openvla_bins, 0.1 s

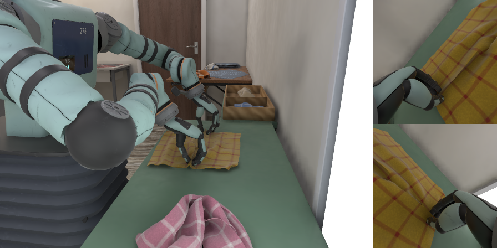R 11 89 689, 3 96 29, 97 4 -22, 1, tips 14 35 103, 17 48 104, 4 49 104. L 59 21 902, -13 94 32, -97 -19 16, 6, tips 13 -32 103, 18 -50 105, 4 -51 105. Base. Camera 297, -1 -96 -29

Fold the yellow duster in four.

128 128 128 128 128 128 0 128 128 128 128 128 128 128 128 128 127 127 128 127 127 130 61 128 130 128 128 126 128 128 126 128 128 128 128
